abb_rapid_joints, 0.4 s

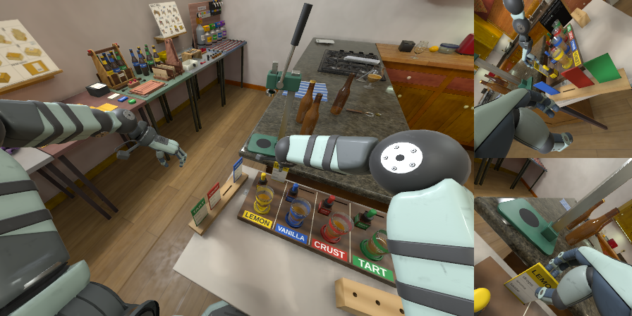R joints 122 -4 38 83 46 5 10, 622 -53 127, 10 0 -100, 97 -22 10, 26, tips 13 20 104, 20 58 105, 5 58 105, -8 34 53. L joints 149 37 -9 93 -17 -51 -85, 488 330 187, -1 0 -100, -35 94 0, 37, tips 13 -15 104, 20 -64 105, 5 -64 105, -9 -34 55. Torso joints 744. Base. Camera 134 20 639, 68 15 -71, 22 -98 0
T_ROB_R: MoveAbsJ [121.8,-4.2,38.1,82.7,45.7,4.7,10.3], vmax, fine, tool0;
T_ROB_R: g_MoveTo 25.8;
T_ROB_R: Set_thumb [12.9,19.5,104.4];
T_ROB_R: Set_index [20.2,58.3,105.2];
T_ROB_R: Set_middle [4.8,57.5,105.3];
T_ROB_R: Set_ring [-8.4,33.6,52.8];
T_ROB_L: MoveAbsJ [148.5,37.4,-8.6,92.6,-17.0,-50.5,-85.0], vmax, fine, tool0;
T_ROB_L: g_MoveTo 37.0;
T_ROB_L: Set_thumb [12.7,-14.5,104.4];
T_ROB_L: Set_index [19.8,-64.3,105.2];
T_ROB_L: Set_middle [4.9,-64.0,105.0];
T_ROB_L: Set_ring [-8.5,-34.1,54.9];
Set_torso [744.4];
Set_base [0.0,0.0,0.0];

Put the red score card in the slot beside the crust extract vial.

T_ROB_R: MoveAbsJ [122.4,-4.0,38.3,82.9,45.9,4.3,10.3], vmax, fine, tool0;
T_ROB_R: g_MoveTo 25.7;
T_ROB_R: Set_thumb [13.0,19.7,104.7];
T_ROB_R: Set_index [20.4,58.8,104.8];
T_ROB_R: Set_middle [4.8,58.5,105.4];
T_ROB_R: Set_ring [-8.4,33.5,55.6];
T_ROB_L: g_MoveTo 37.1;
T_ROB_L: Set_thumb [13.2,-14.8,104.5];
T_ROB_L: Set_index [19.4,-64.1,105.5];
T_ROB_L: Set_middle [4.8,-63.2,105.0];
T_ROB_L: Set_ring [-8.5,-34.2,54.6];
Set_base [-0.1,-0.2,0.0];
